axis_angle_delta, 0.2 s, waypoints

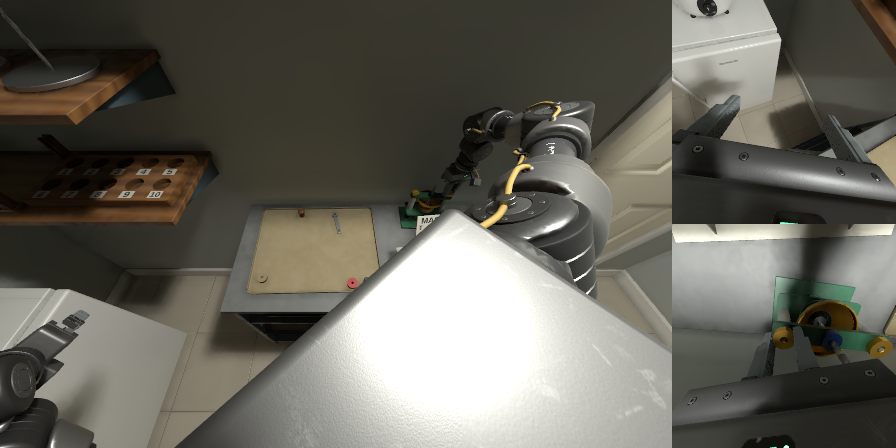R 287 -787 175, 0 -1 -100, 39 92 0, 25. L 512 324 337, 69 21 -69, 29 -96 0, 110. Base. Head -41 54. Camera 106 -48 811, 45 -38 -81, -65 -76 0

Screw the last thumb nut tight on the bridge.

right position: 0.0 0.0 0.0; rotation: 0.00 0.00 -1.00 28.0; gripper: 1.5
left position: 0.0 0.0 0.0
base: 0.0 0.0 0.0
